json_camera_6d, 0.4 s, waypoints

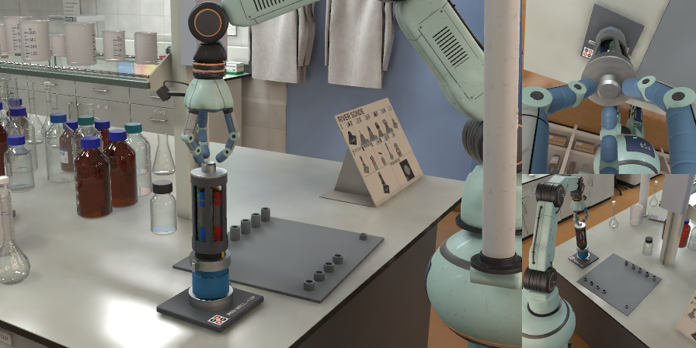R -102 -38 1303, -3 96 26, 66 -18 73, 31, tips 0 -24 146, 20 12 145, -20 11 146. Base. Camera 1446, 1 -96 -27
{"arm": {"position": [-0.102, -0.038, 1.303], "rotation": [-0.753, -0.191, 0.630, 0.658, -0.181, 0.731], "gripper": 0.031, "thumb": [0.000, -0.024, 0.146], "index": [0.020, 0.012, 0.145], "middle": [-0.020, 0.011, 0.146]}, "base": [0.000, 0.000, 0.000]}

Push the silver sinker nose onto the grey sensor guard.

{"arm": {"position": [-0.102, -0.085, 1.290], "rotation": [-0.753, -0.189, 0.630, 0.658, -0.182, 0.731], "gripper": 0.059, "thumb": [0.000, -0.038, 0.147], "index": [0.033, 0.019, 0.147], "middle": [-0.033, 0.018, 0.147]}, "base": [0.000, 0.000, 0.000]}
